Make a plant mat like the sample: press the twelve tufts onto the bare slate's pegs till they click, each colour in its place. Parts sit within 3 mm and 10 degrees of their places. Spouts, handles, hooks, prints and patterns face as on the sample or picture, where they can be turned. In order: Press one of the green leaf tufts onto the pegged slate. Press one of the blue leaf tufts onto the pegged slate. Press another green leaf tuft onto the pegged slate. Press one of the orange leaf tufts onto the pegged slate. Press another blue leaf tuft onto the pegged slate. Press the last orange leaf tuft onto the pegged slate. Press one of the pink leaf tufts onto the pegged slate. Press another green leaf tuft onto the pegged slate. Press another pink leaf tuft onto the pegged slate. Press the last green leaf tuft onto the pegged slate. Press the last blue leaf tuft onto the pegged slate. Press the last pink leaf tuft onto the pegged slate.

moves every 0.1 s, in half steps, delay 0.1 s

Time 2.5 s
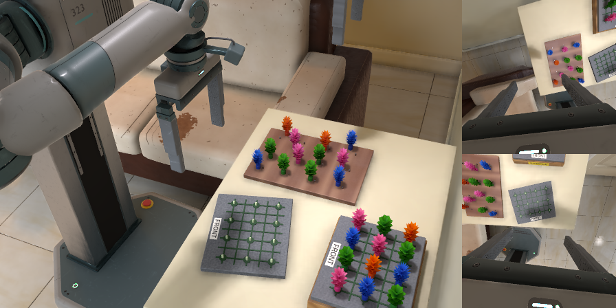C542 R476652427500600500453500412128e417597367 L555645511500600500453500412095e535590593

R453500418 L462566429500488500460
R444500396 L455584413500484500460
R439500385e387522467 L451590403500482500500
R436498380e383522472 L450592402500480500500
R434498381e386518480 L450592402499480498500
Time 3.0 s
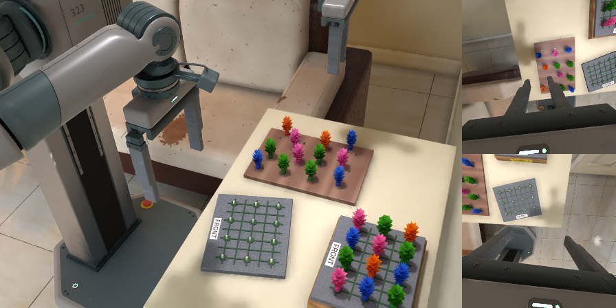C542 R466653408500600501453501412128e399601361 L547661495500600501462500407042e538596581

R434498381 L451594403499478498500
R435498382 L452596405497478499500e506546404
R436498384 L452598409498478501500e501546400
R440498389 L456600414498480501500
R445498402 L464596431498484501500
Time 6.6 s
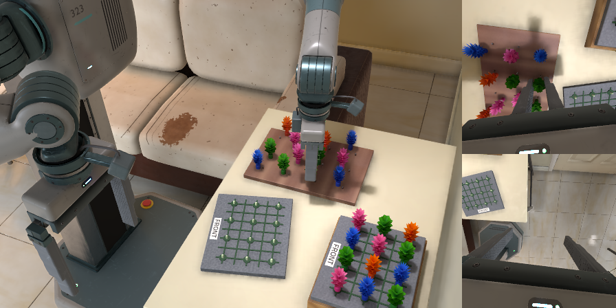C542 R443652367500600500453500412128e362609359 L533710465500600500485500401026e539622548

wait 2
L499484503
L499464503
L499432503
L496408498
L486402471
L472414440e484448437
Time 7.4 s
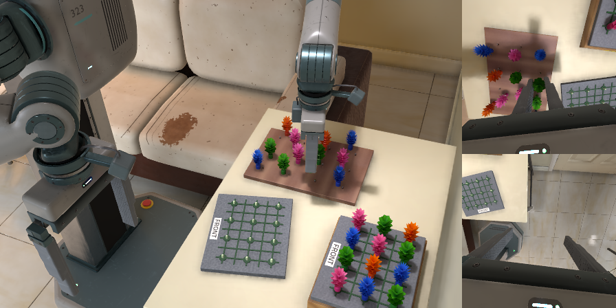C542 R443652367500600500453500412128e362609359 L533701465500600500485500401026e539617549

L458444406e473466401
L450470387
L445490379
L447498378
L447498378
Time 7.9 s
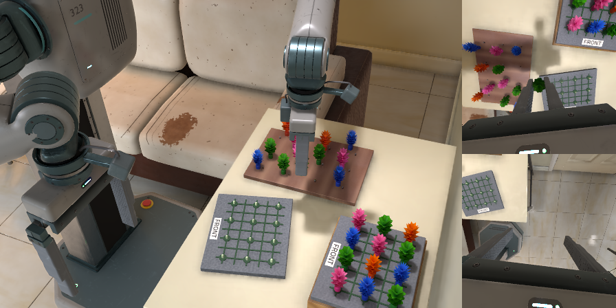C542 R443652367500600500453500412128e362608359 L524690447499600501485501401026e533611530

L445498379
L446498380
L448500384
L454504397
L463508415
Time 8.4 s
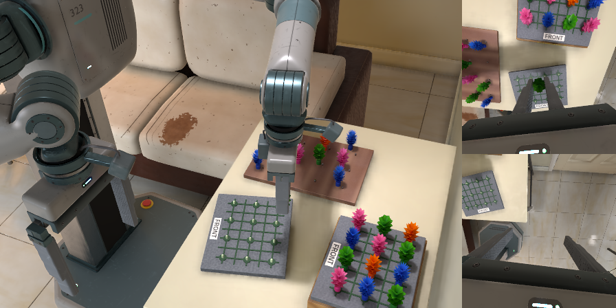C542 R443652367500600500453500412128e362608359 L513690421499600501485501401026e519613505

L474514443
L484518467
hold
L498506497
hold
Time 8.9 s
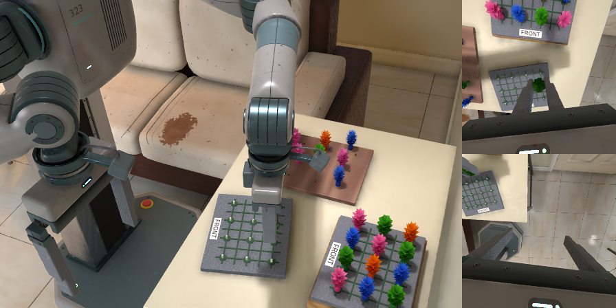C542 R443652367500600500453500412128e362608359 L507693408500600500485500401026e509616493

hold
hold
L498512501
L497528499
L497546499
L498554501
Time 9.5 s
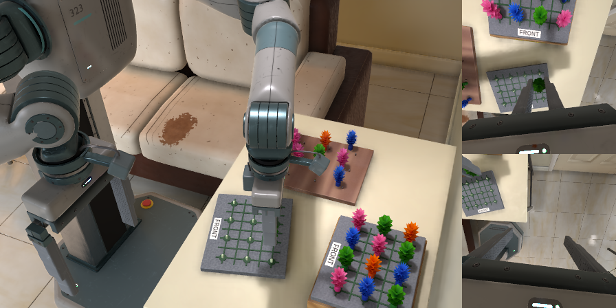C542 R443652367500600500453500412128e362608359 L507695408500600500485500401026e508618493

L499552503
L499544503
L499532503
L499524503
L498518504
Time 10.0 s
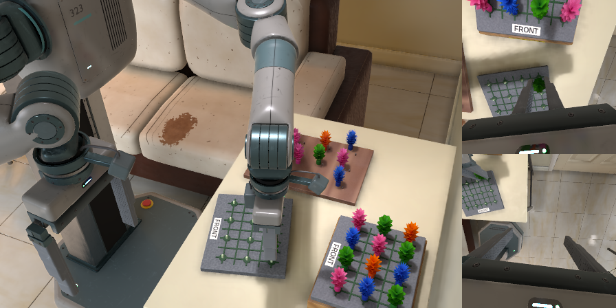C542 R443652367500600500453500412128e362608359 L507706407500600500485500401026e507624492

L497516502
L499514503
L499514503
L499512503
L499516503
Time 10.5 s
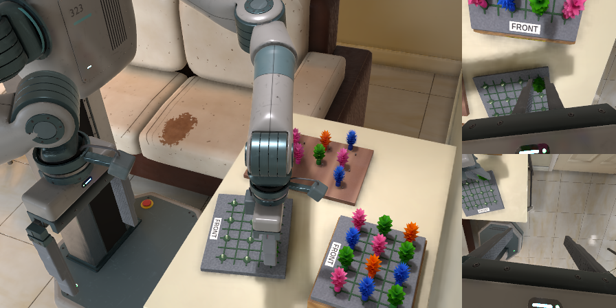C542 R443652367500600500453500412128e362608359 L507709407500600500485500401026e506626492

L499518503
hold
hold
L499524503
L499530503
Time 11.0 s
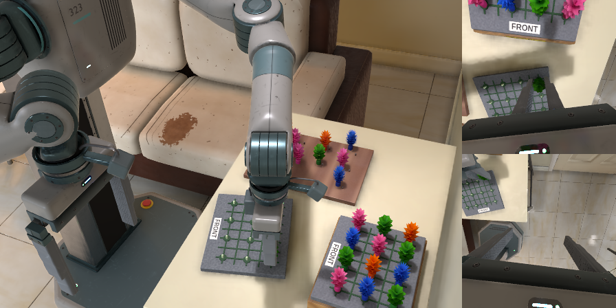C542 R443652368500600500453500412128e362608359 L507709407500600500485500401026e506627491

L499532503
hold
hold
L499540503
L499546503
hold
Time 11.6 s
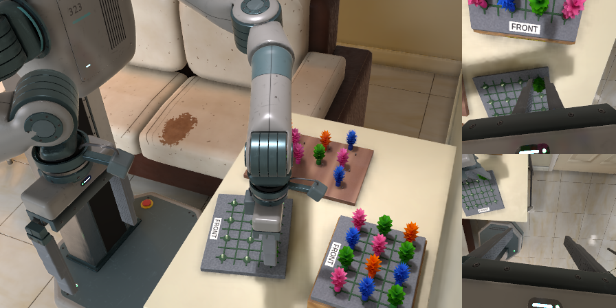C542 R443652368500600500453500412128e362608359 L507709407500600500485500401026e505627491

hold
L499544503
R503500498
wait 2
L499522503
L499504503500500500510
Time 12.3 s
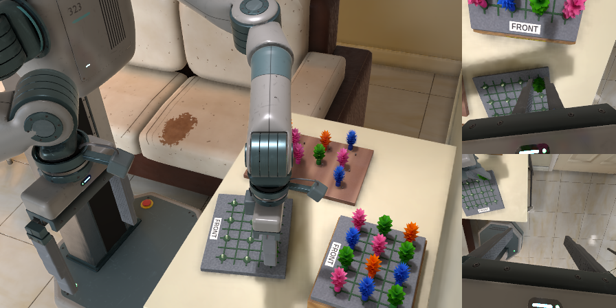C542 R443652368500600500453500412128e363608359 L507709407500600500485500401026e505627490

L499500503
L498498504
hold
L497486507
L499478506
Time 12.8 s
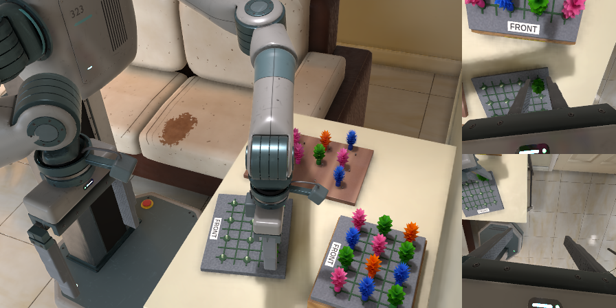C542 R444652367500600500453500412128e362608359 L507710407500600501485500401036e506627491

L499464503
L503434505
L510412515
L529418546
L551442577498500501506
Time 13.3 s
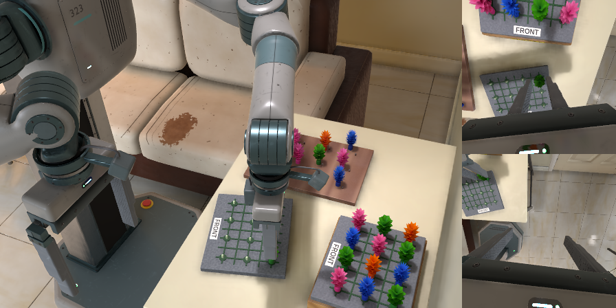C542 R443652367500600500453500412128e362608359 L508700408500600500485500401036e508621493

L571472602
L579488611
L581496614
L580498613
L580498613
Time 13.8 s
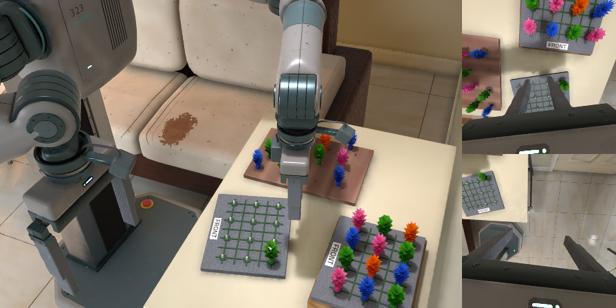C542 R444652367500600500453500412128e362608359 L522693426500600499485499401042e524615512

L580498613
L580500613502500499500e540492598
L576502610
L568508597
L555514579
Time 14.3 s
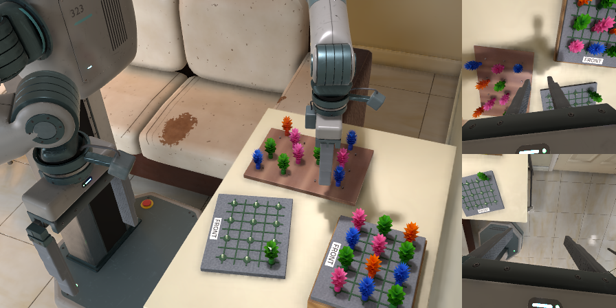C542 R443652367500600500453500412128e362609359 L539693449500600499485499401042e535614534

L537520555
L520524532
L510518515
hold
hold
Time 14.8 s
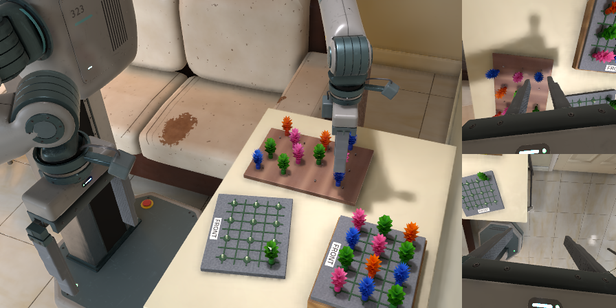C542 R443652367500600500453500412128e362609359 L548697460500600500485500401042e538616544

hold
L499512503
L499526503
L499548503
L498558501
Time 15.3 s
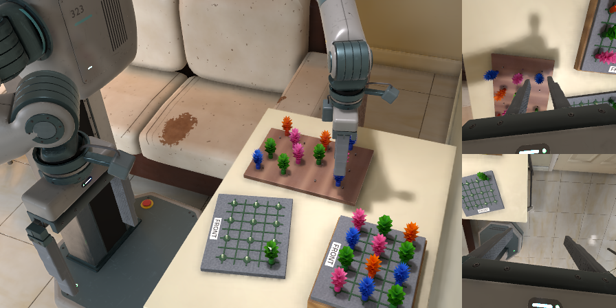C542 R443652367500600500453500412128e362609359 L548700460500600500485500401042e538617544

L498554501
L498540501
L499520503
hold
hold
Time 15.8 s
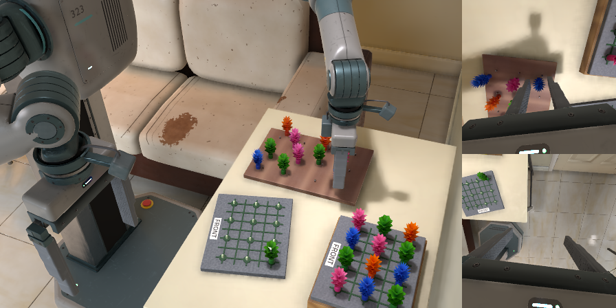C542 R443652367500600500453500412128e362609359 L548710460500600500485500401042e537623543

L499498503500500500460
L499498503500500500460
L499498503500500500460
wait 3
L498482501
L498462501
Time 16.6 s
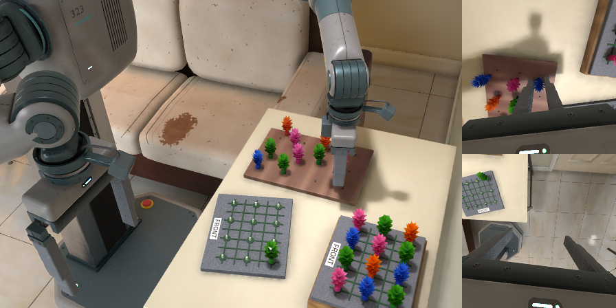C542 R443652367500600500453500412128e362609359 L548710460500600500485500401026e537623543

L497426499
L492402495
L470400471
L444420445
L420450418
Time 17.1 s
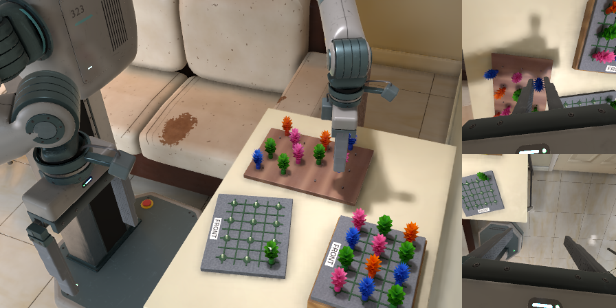C542 R443652367500600500453500412128e362609359 L547696459500600500485500401026e538615543

L407476405e466484401
L401492399
L401498399
L402498401498500501500
L404500404
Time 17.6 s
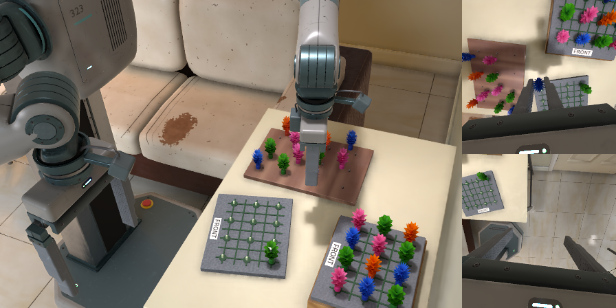C542 R443652367500600500453500412128e362608359 L528690439500600501485501401026e530611524

L414504412
L428510427
L449514449
L469516470
L485512488
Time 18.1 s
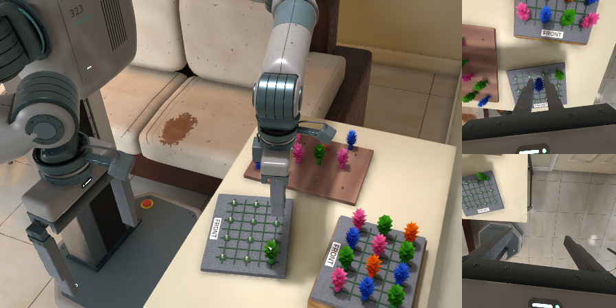C542 R443652367500600500453500412128e362608359 L511691422500600500485500401026e520613506

hold
L497502502
hold
hold
hold
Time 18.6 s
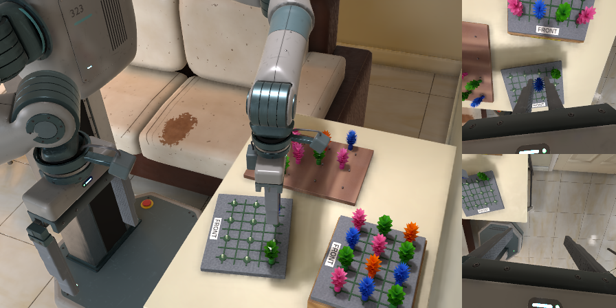C542 R443652367500600500453500412128e362608359 L509693420500600500485500401026e519615504

L499512503
L499528503
L499546503
L498554501
L499552503
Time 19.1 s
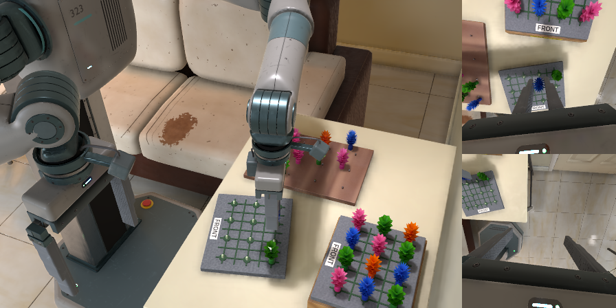C542 R443652367500600500453500412128e362608359 L509698420500600500485500401026e518617504

L498544504
L499532503
L499524503
L499518503
L499514503
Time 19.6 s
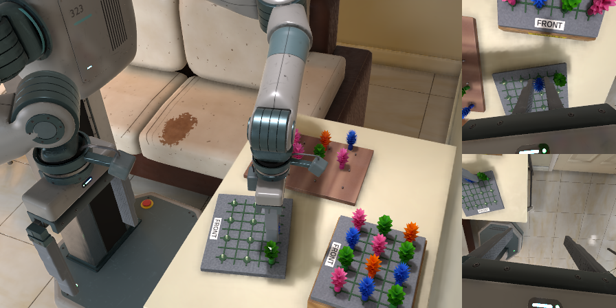C542 R443652367500600500453500412128e362608359 L509707420500600500485500401026e518623503

L499514503
L499514503
L499514503
L499518503
hold
